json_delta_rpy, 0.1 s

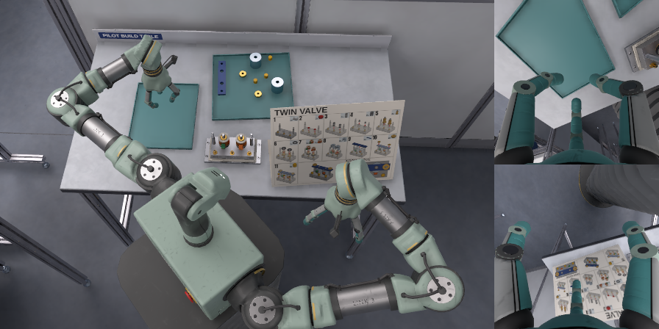R 354 -140 290, 0 0 -100, 0 100 0, 142, tips 0 -82 147, 71 41 147, -71 41 147. L 242 565 173, 0 0 -100, 69 -73 0, 47, tips 0 31 146, 28 -15 146, -27 -16 146. Base. Camera -83 -330 1436, 27 36 -89, 77 -63 -2

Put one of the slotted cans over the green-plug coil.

{"base": {"forward": 4.0, "left": 1.2, "turn_left": -1.8}}
